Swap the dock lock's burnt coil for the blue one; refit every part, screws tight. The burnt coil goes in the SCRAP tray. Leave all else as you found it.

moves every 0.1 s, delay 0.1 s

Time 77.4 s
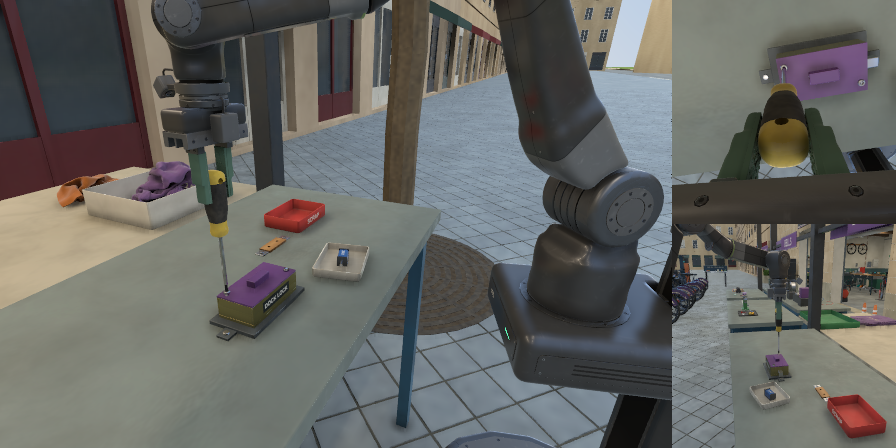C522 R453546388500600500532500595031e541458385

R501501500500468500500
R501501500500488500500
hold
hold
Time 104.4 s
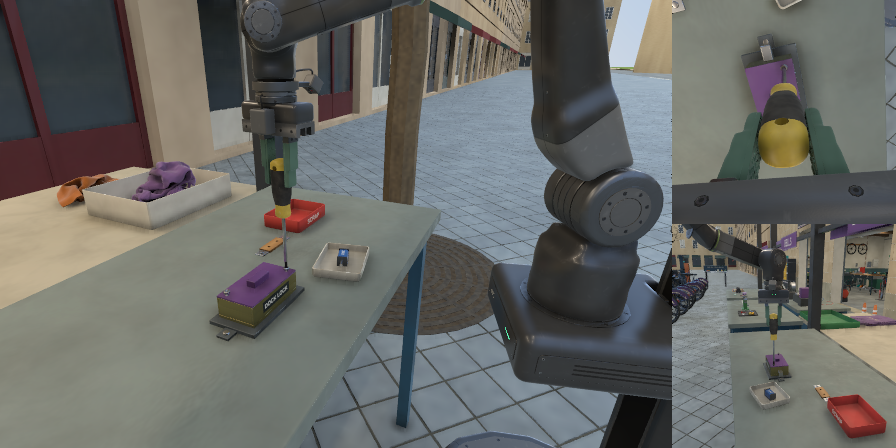C522 R474547408500600500593500464031e557449393

R502501500500444500500
R502501500500443500500
R502501500500443500500
R502501500500444500500
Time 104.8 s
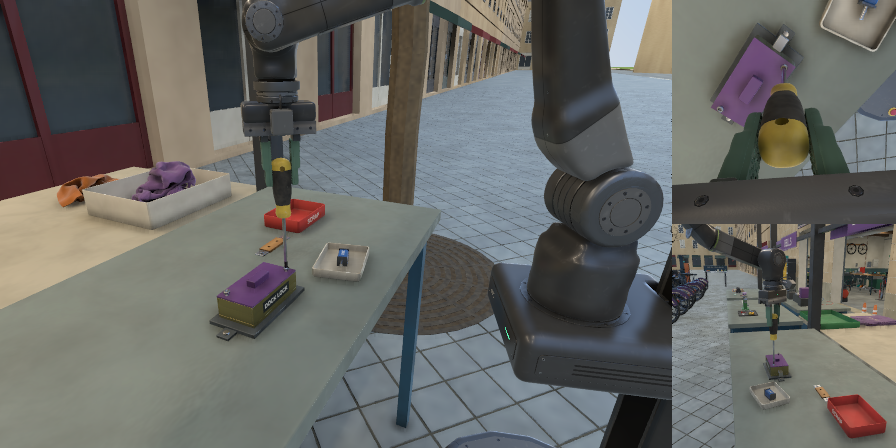C522 R475547408500600500589500546031e557449393

R502501501500444500500
R502501501500444500500
R501501501500448500500
R501501500500467500500
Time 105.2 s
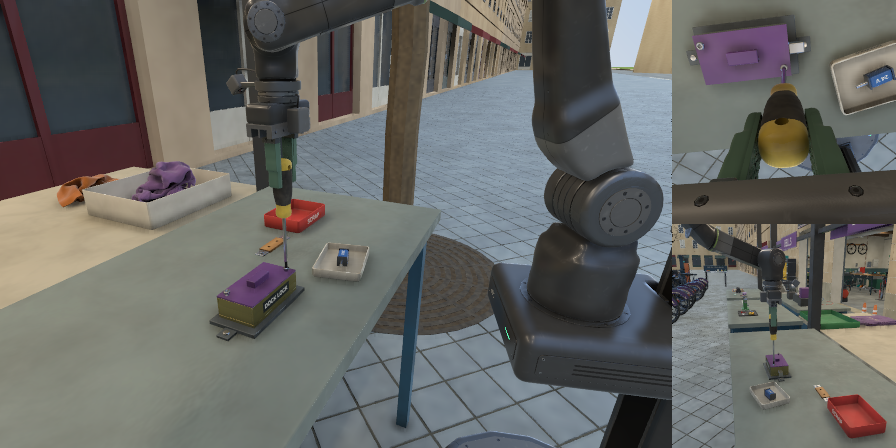C522 R475547408500600500537500593031e558449393

R501501500500487500500
hold
hold
R501497500500506500500
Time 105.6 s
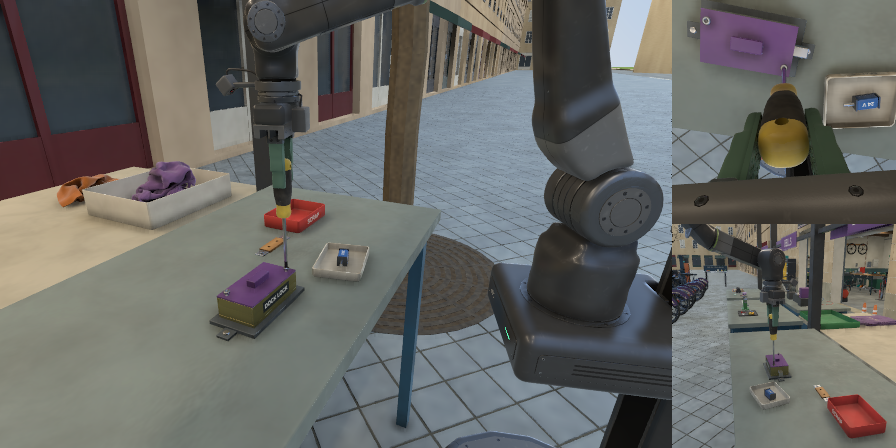C522 R475547408500600501518499598031e558449393

R501495500500516500500
R501495500500533501500
R500497499500548501500
R500498499500555500500
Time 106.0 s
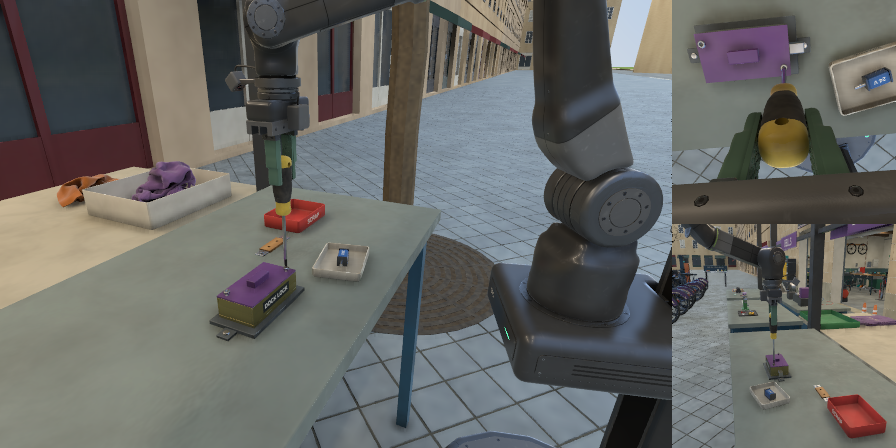C522 R475545408500600501561500580031e558449393

R500499499500556500500
R500499500500556501500
R500499500500557501500
R500499500499557500500
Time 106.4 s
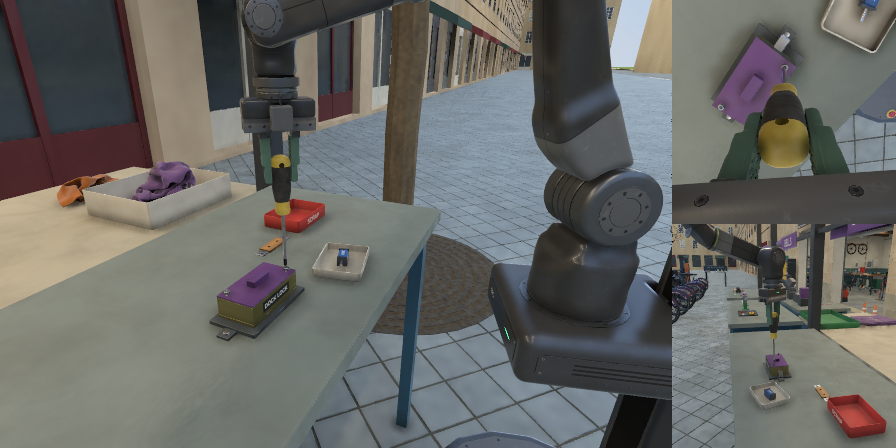C522 R474545408500600501600500506031e558449393

R500499501499557500500
R501499501500556500500
R501499501500556500500
R501499501500557500500
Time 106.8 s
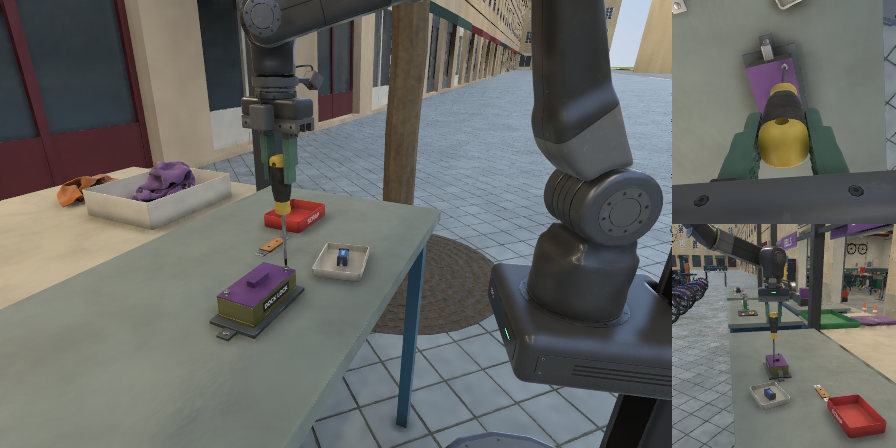C522 R474545408500600500570500429031e558449393

R500499501500557500500
R501499501500556500500
R501499501500556501500
R502499501500557501500
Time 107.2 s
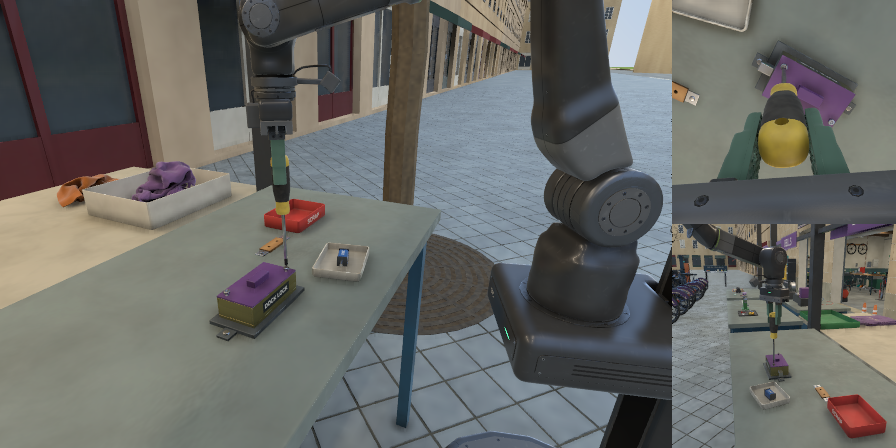C522 R474545408500600500492500400031e557449394

R502499501500557500500
R502499501500557500500
R502499501500557501500
R503499501500556501500
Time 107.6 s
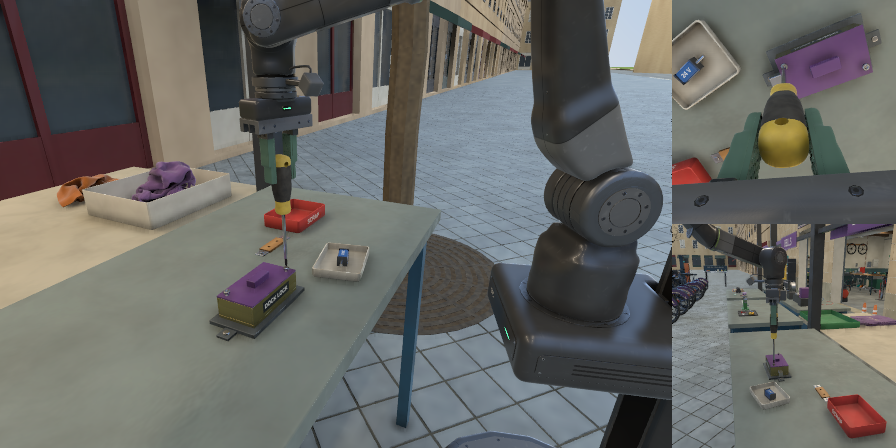C522 R474545409500600501419500442031e558449394

R503499500500556500500
R502500500499557500500
R502501499500552501500
R502503500500531501500
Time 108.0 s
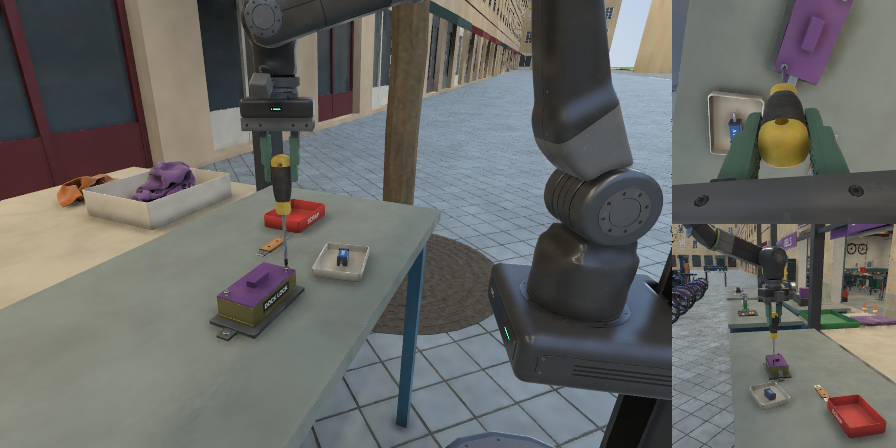C522 R475546409500600500402500521031e558449394

R501504500500506500500
R501503500500488500500
R501501500500475500500
R500501500500461500500
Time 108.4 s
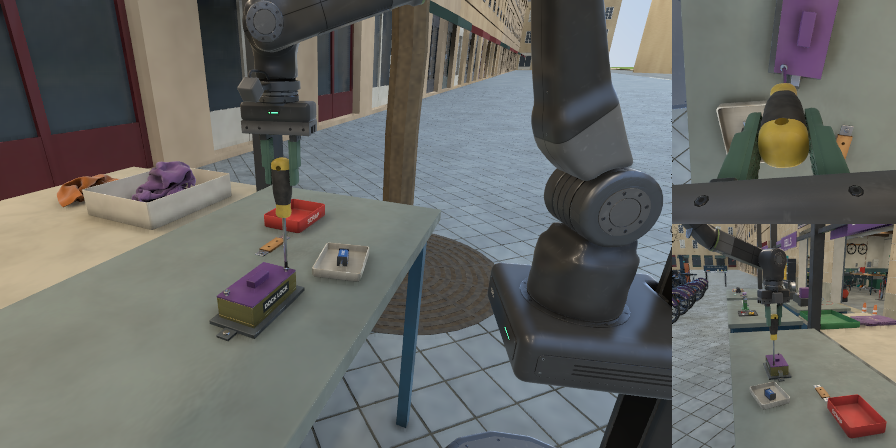C522 R475547409500600500401500510031e558449394

R500501500500450500500
R500501500500445500500
R500501499500444500500
R500501499500444500500
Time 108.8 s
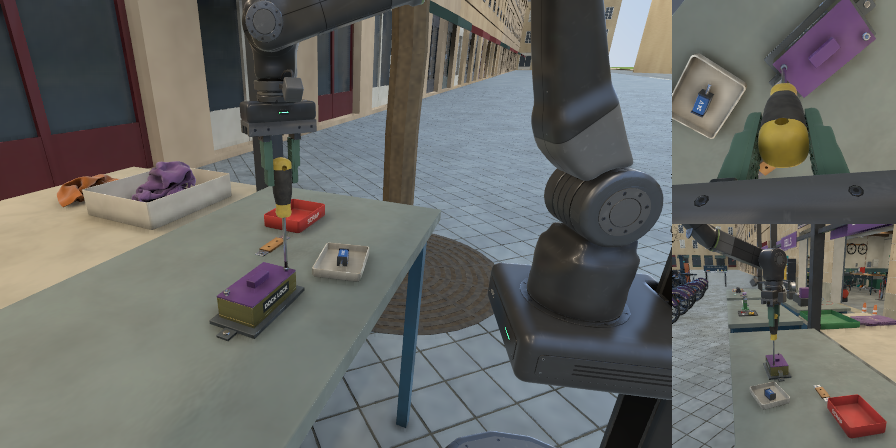C522 R474547409500600500416500445031e557449394

R500501499500444500500
R500501499500444500500
R500501499500443500500
R501501499500443500500
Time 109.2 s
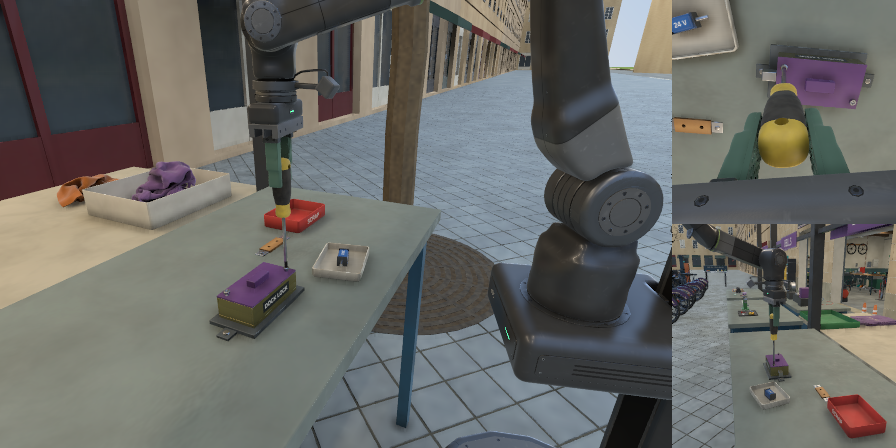C522 R474547408500600500495500400031e557449394

R501501499501444500500
R501501498501444500500
R501501499500444500500
R502501499500444500500
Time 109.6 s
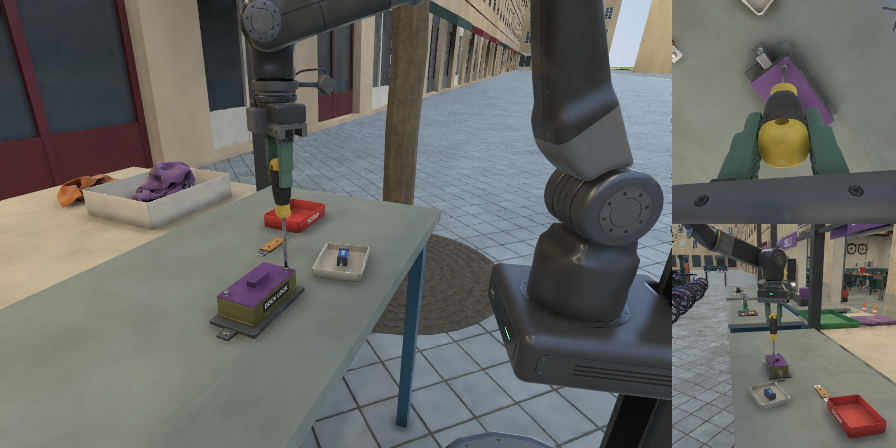C522 R474547408500600500571500429031e557449393

R502501499500444500500
R502501499500443500500
R502501500500443500500
R502501500500444500500
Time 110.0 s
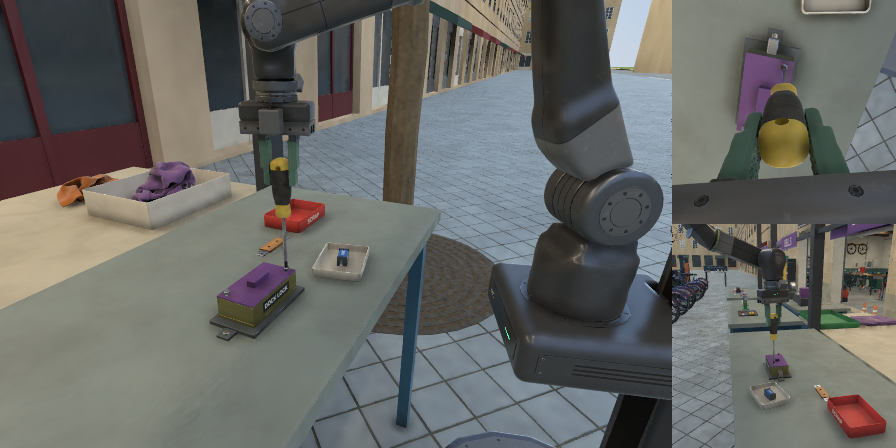C522 R474547408500600500600500506031e557449393

R502501500500444500500
R502501500500444500500
R502501501500444500500
R502501501500444500500
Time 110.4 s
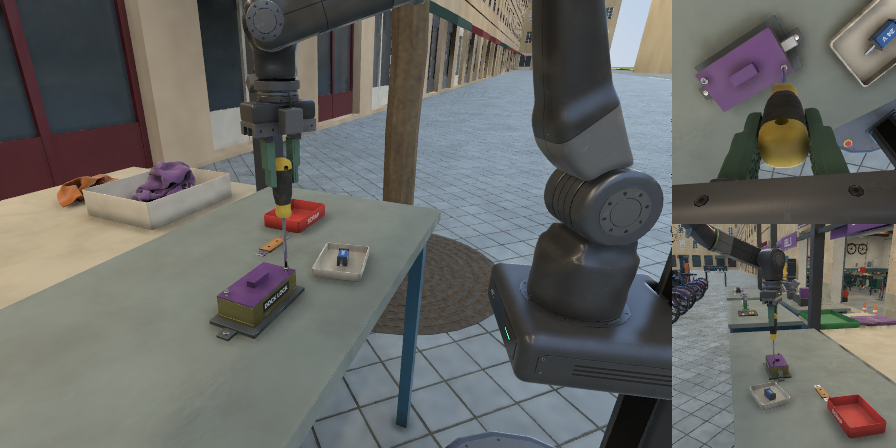C522 R475547408500600501571500571031e558449393

R502501501500447500500
R501501501500467500500
R501501500500488500500
hold
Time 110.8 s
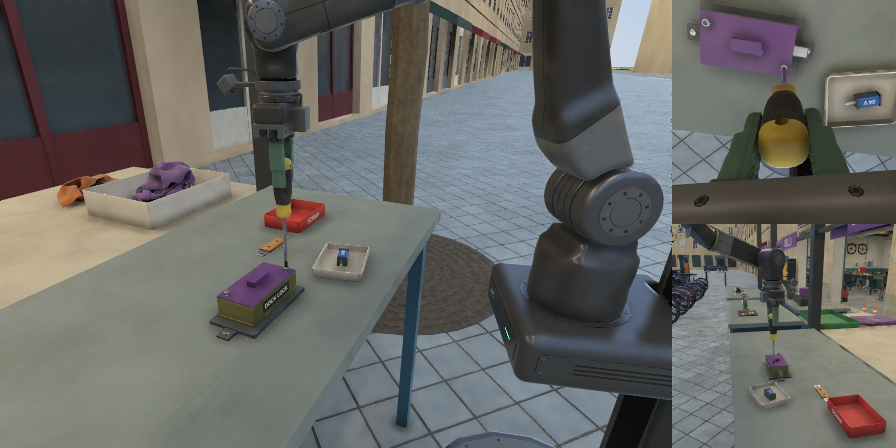C522 R475546408500600501518499598031e558449393

R501501500
hold
R501497500500506500500
R501494500500515500500
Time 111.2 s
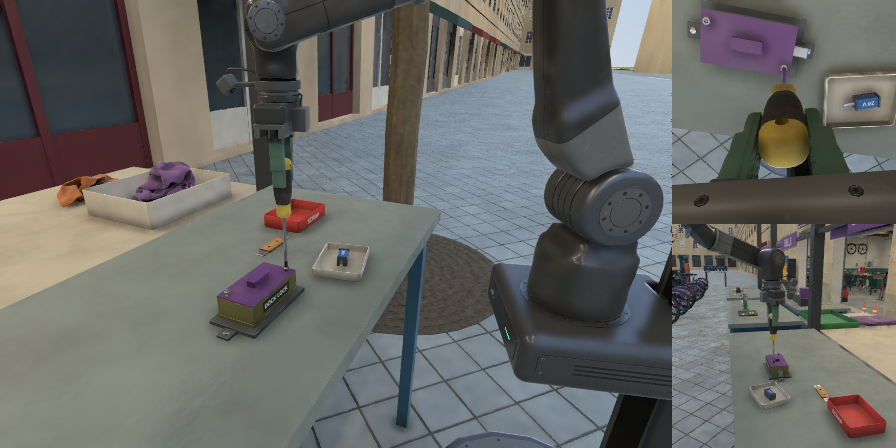C522 R475546408500600501522499598031e558449393

R500495500500530501500
R500498500500545501500
R501499499500551500500
R501499499500551500500
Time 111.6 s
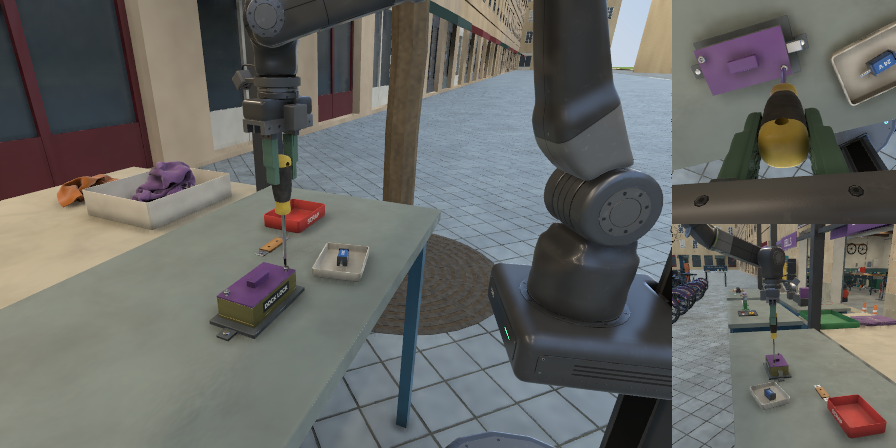C522 R475545408500600501573500568031e558449393

R500499500500552500500
R500499500500552501500
R500499500500552501500
R500499500500552500500
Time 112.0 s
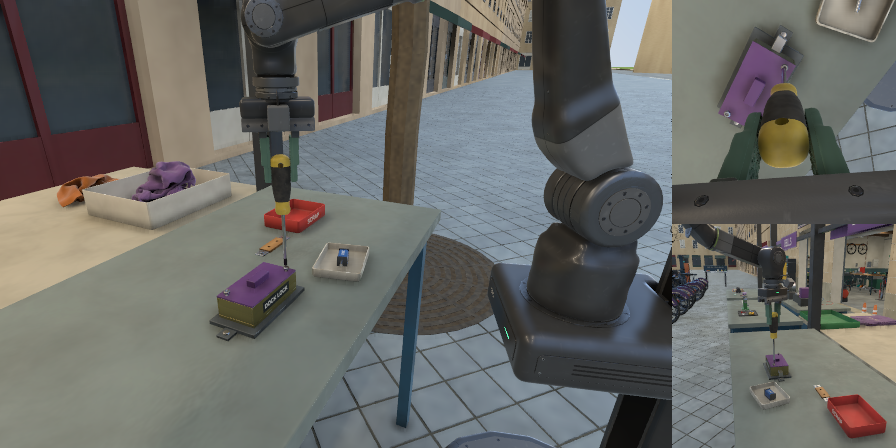C522 R474545408500600501600500506031e558449393

R500499500499552500500
R500499501499552501500
R501499501500552500500
R501499501500552500500
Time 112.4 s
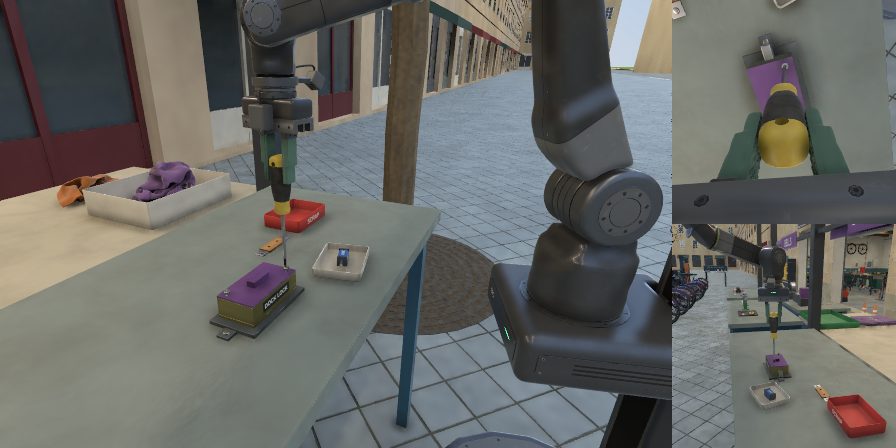C522 R474545408500600500568500426031e557449393

R501499501500551500500
R501499501500551500500
R501500501500552500500
R501501501500548501500
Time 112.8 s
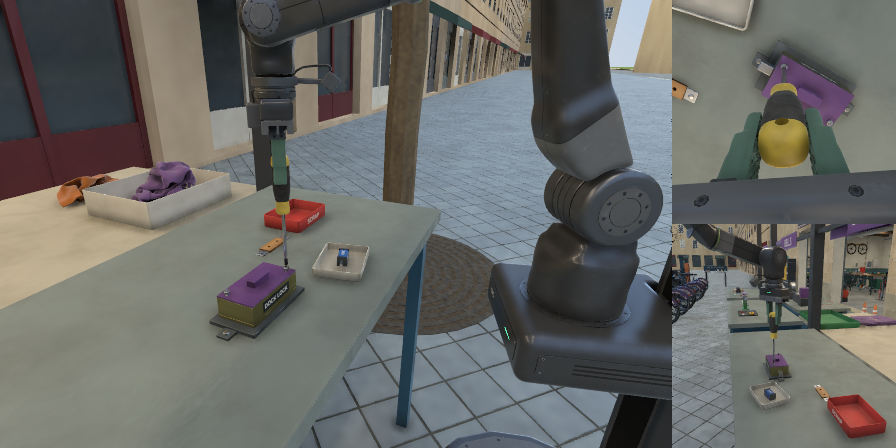C522 R474545408500600500496500400031e557449393

R502503501500528501500
R502504500500506500500
R501502500500488500500
R501501499500475500500
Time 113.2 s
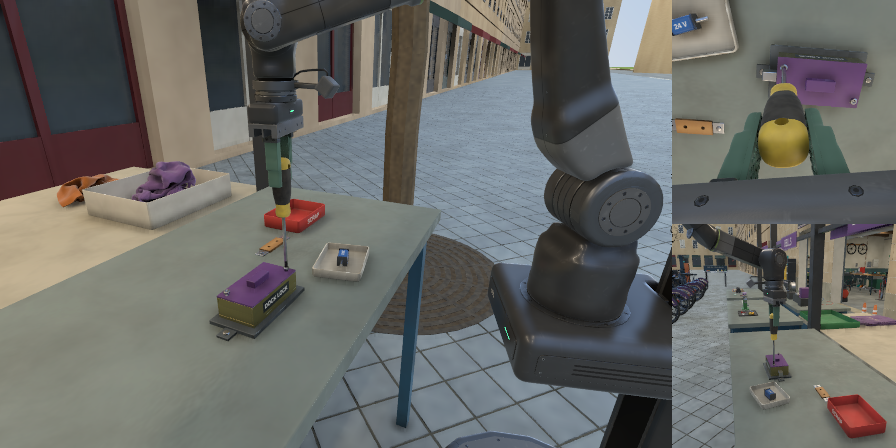C522 R474547408500600500479500402031e557449394

R501501499500460500500
R501501499500448500500
R501501499500443500500
R501501499500442500500
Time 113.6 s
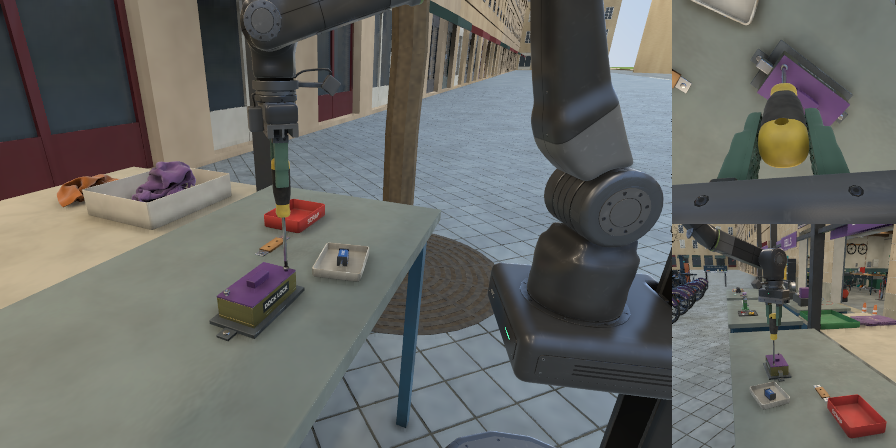C522 R474546408500600500547500412031e557449394

R502501499500442500500
R502501499501442500500
R502501499501442500500
R502501499500442500500
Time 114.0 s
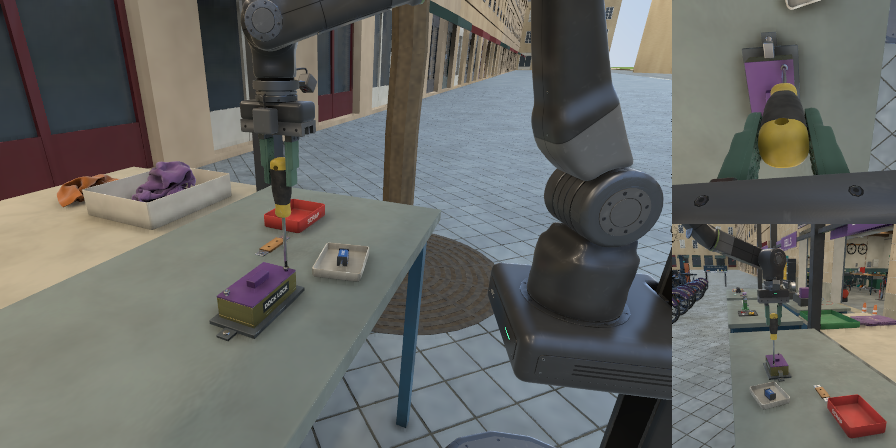C522 R474546408500600500598500479031e557449393

R502501500500442500500
R502501500500442500500
R502501500500442500500
R502501501500446500500
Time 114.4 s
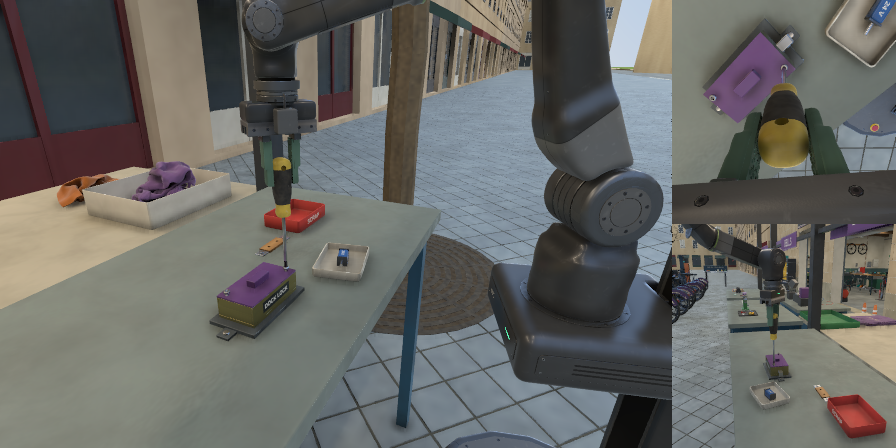C522 R475546408500600500579500561031e558449393

R502501500500467500500
R501501500500488500500
R501501500
hold
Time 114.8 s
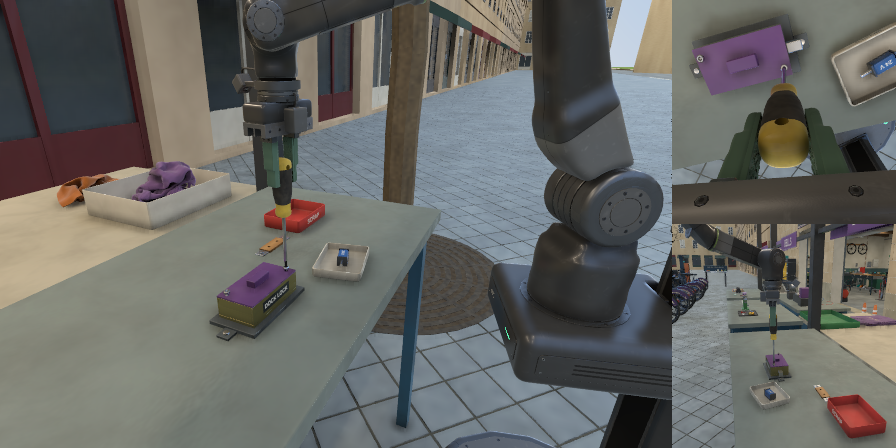C522 R475546408500600500558500582031e558449393

R501500500
R501495500
R501489499500501500500
R500485494499506501500
R497484488497513501500
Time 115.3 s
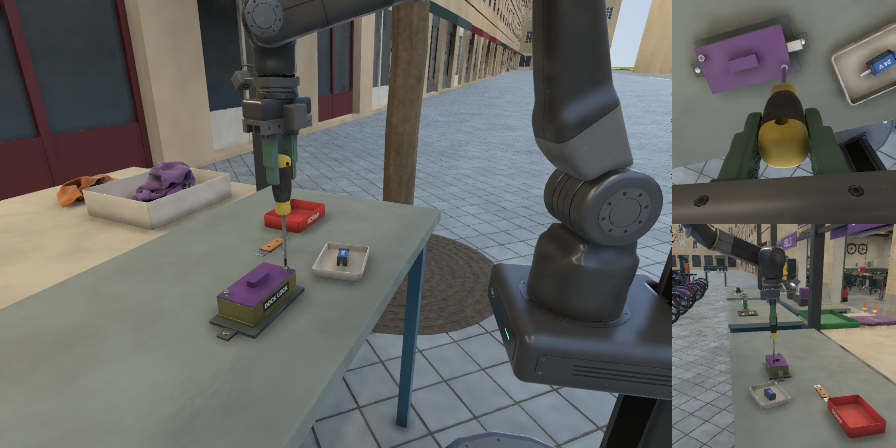C522 R475544408500600500558500581031e558449393

R493486480494526501500
R490490474491538501500
R489495471490544500500
R489498471489546498500
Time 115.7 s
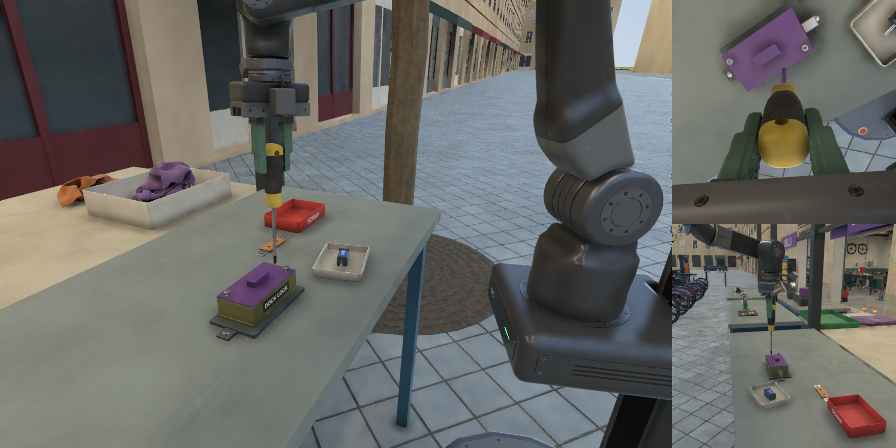C522 R472539399497600492584506554031e559448392

R489500472488546496500
R489502473487546494500
R489504473486546493500
R489505473486545491500
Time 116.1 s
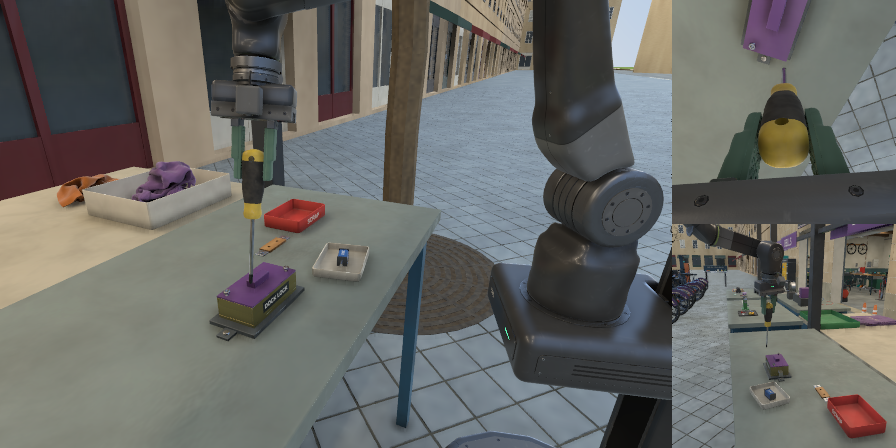C522 R465540385492597477597503477031e556449391

R490506473486544489500
R490507473485544488500
R490509473485544487500
R490510474484543485500
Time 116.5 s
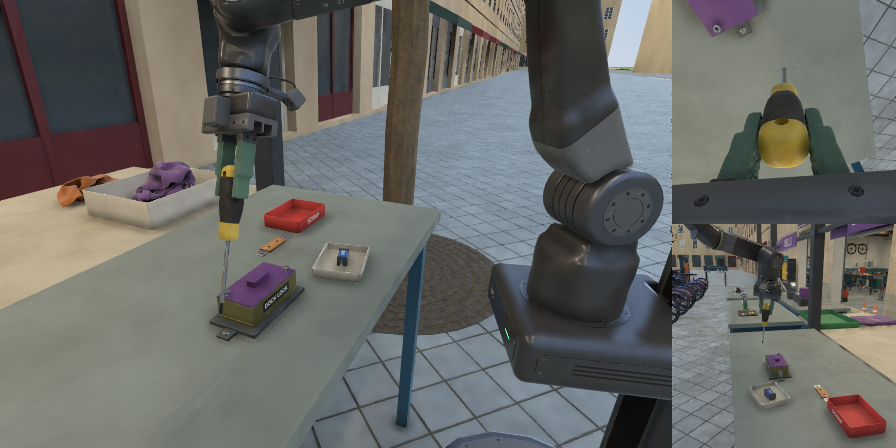C522 R460543373487592463560477424031e552451389

R490510473483542483500
R490511473483541482500
R490513472483540480500
R490514472482539479500
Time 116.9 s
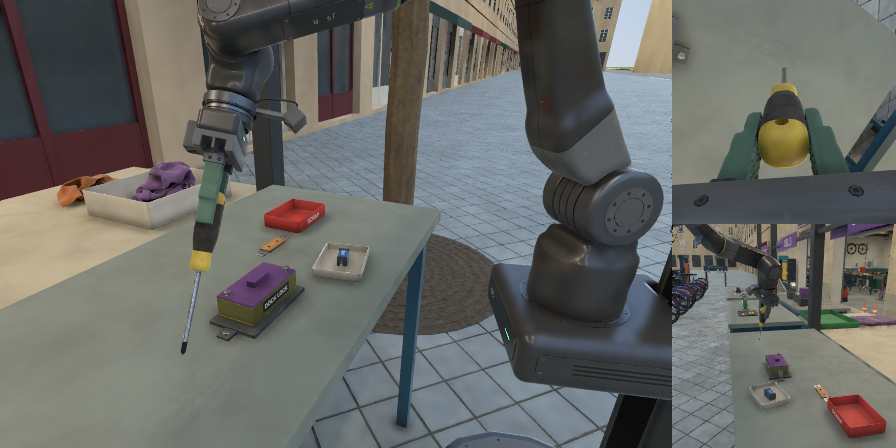C522 R456548363483586451504451413031e549453388

R490515472481538478500
R491516471480537476500
R490517471480536475500
R489519470480534474500
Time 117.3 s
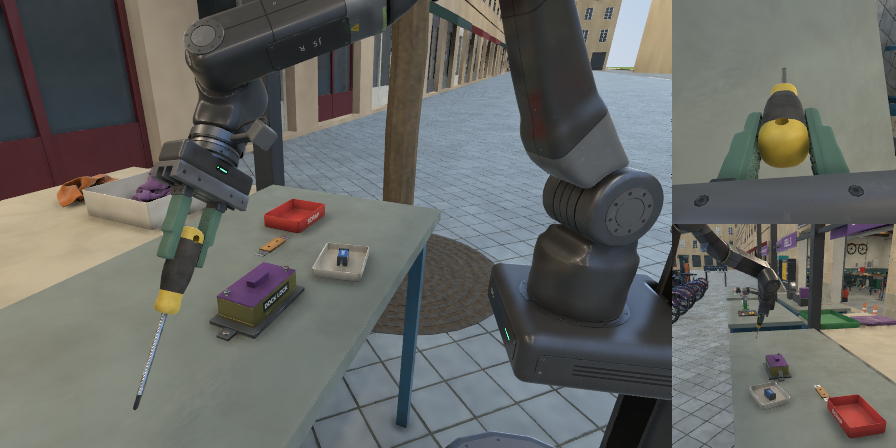C522 R450556348479575438435442452031e539459385

R490520469480533472500
R490522468479532471500
R489526467479530471500
R489528469481526472500
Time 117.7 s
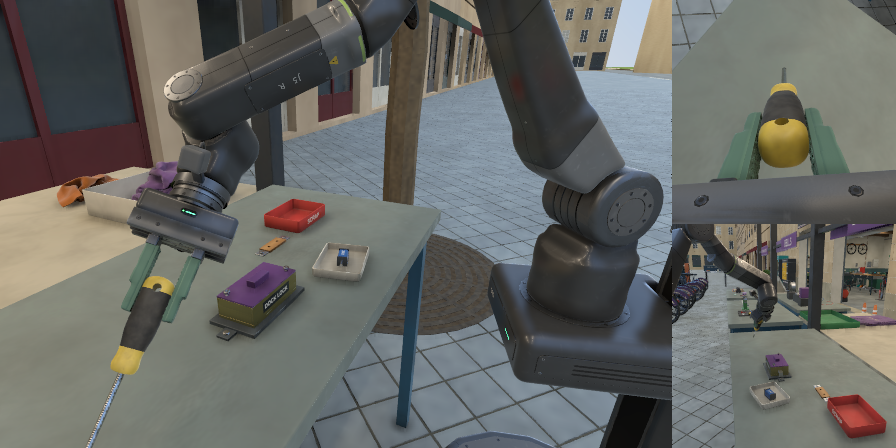C522 R445566334475564428405471508031e529467381

R492528477487518480500
R497527487493509490500
R501524499496504496500
R504522509
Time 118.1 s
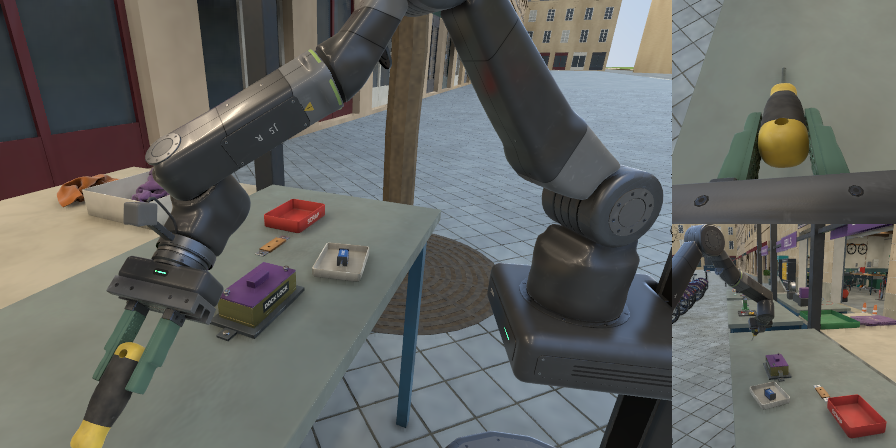C522 R442577325474558423405499532031e523474378

R505525514501500500500
R505528513
R505528511
R504527509
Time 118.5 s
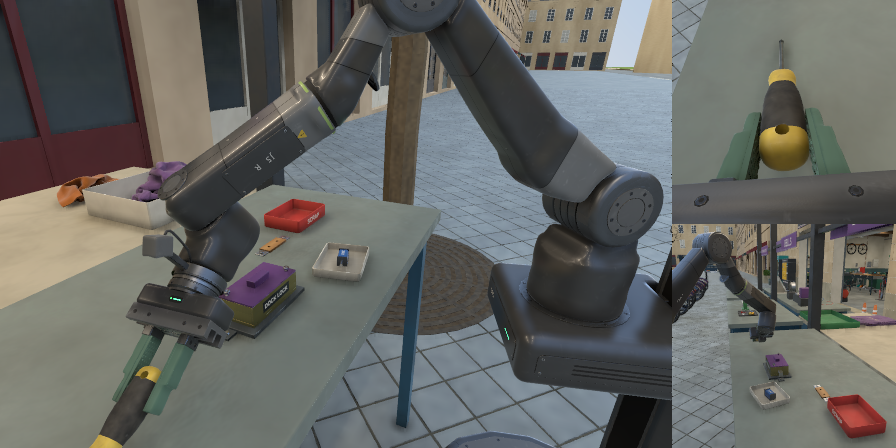C522 R443590330473557423406500533032e516482381

R503522505
R502515503
R502508502
hold
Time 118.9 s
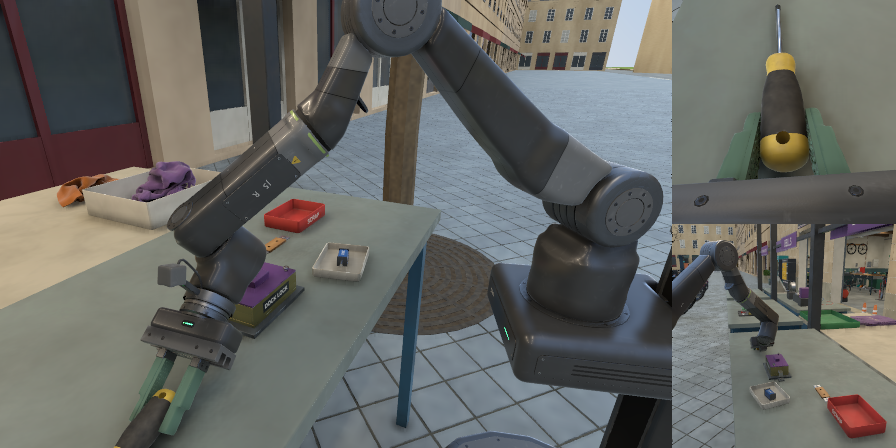C522 R444598332473557422406500533032e512486381

R501500501
hold
R501500501501500500524
hold
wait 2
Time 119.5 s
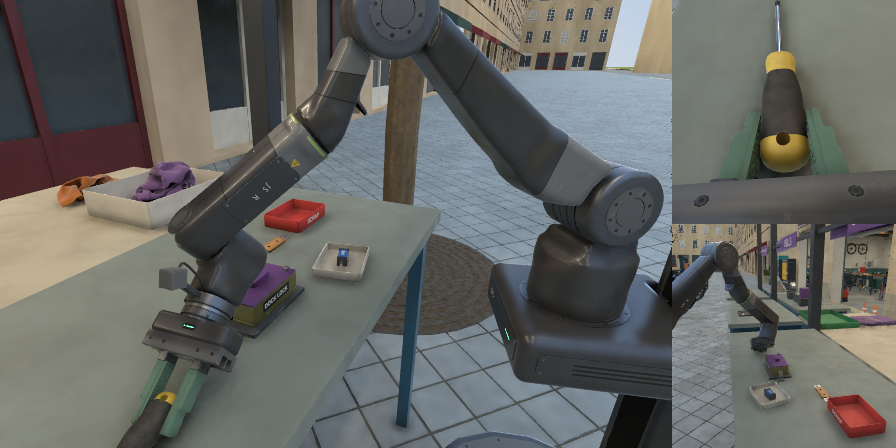C522 R444598332473557422406500533031e512486381

hold
hold
hold
hold
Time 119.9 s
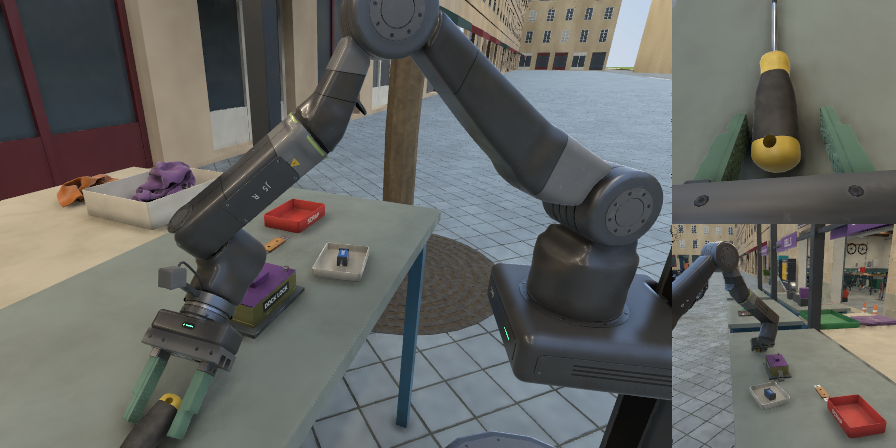C522 R444598332472557423406500533054e512486381

R502489500
R503477501
R503472507503500499500
R503475516507500497467
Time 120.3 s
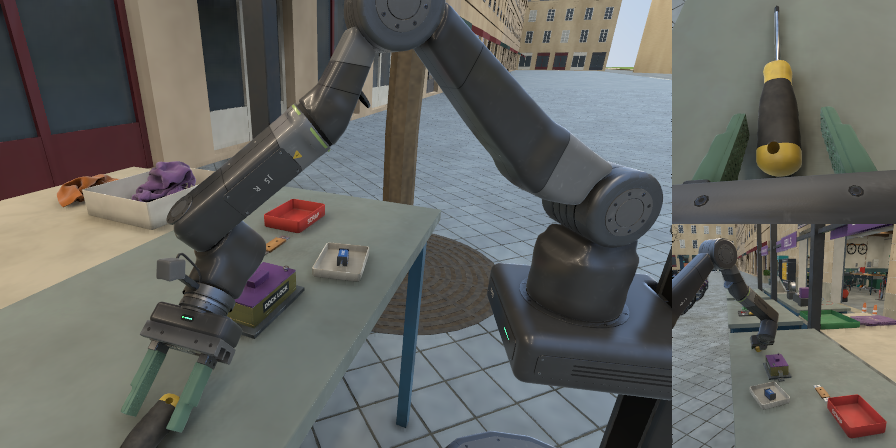C522 R444592333473558423406500533055e517480382

R504479527512501494500
R506483537517502492500
R507487542520502492500
R507489543521502492500
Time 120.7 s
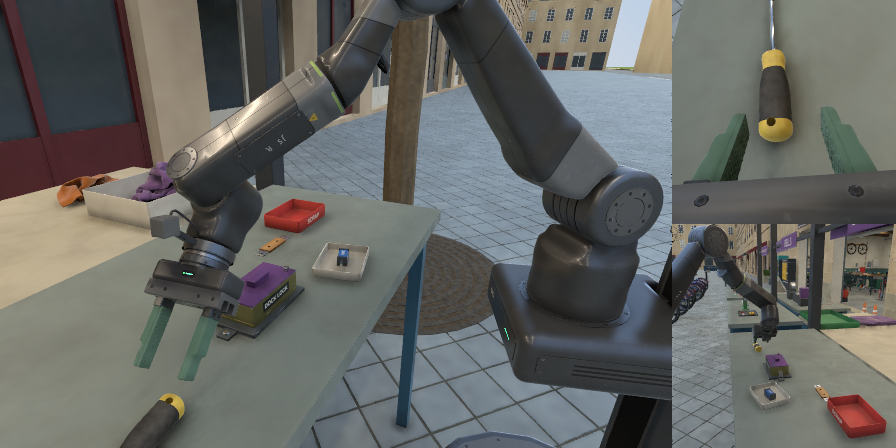C522 R446584346478575437406502535048e525471383

R507491542521502492500
R507491542521502492500
R507493543521503492500
R507494543521503492500
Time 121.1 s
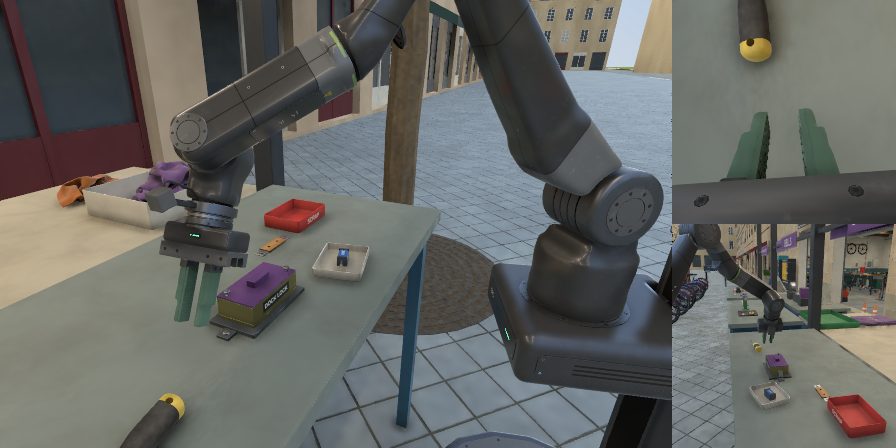C522 R449580364487592463408502538022e530467383

R507495544521502492500
R507498543520502493500
R507505536516502494500
R506511527512502496500
